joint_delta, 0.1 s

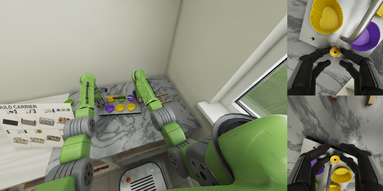R joints -7 13 65 25 133 130 -52, 596 -139 41, 0 0 -100, -98 -20 0, 22, tips 18 -19 147, 18 20 147, -18 20 147, -18 -21 146. L joints -2 33 43 26 44 -125 58, 653 176 42, 0 0 -100, -98 -20 0, 24, tips 18 20 147, 18 -20 147, -18 -19 147, -18 20 146. Torso joints 695. Base. Head -17 49. Camera 110 -23 679, 63 -19 -76, -29 -96 0

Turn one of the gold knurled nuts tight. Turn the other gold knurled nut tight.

R496518510452525459247492t500503500i500495500m500497500r500504500 L497471561457492515777484t500497500i500502500m500504500r500497500 T501 B500500500
